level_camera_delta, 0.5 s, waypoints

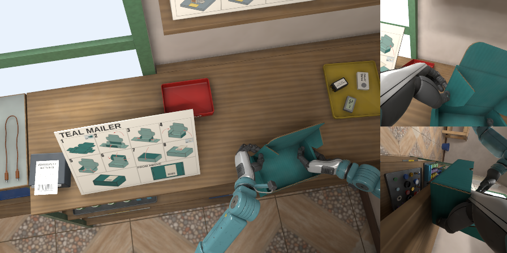R 403 1368 353, -27 54 80, -96 -8 -27, 4, tips 16 38 123, 19 57 124, 5 58 124. L 217 1248 310, 63 63 46, 59 1 -81, 7, tips 15 -41 120, 21 -61 123, 4 -65 123. Base. Camera 2196, 0 95 31, 100 0 0

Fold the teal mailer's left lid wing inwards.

R499513500505500501496t504528485i501484493m499494496 L507502512498508502493t503481491i499519493m500510498 B500500500
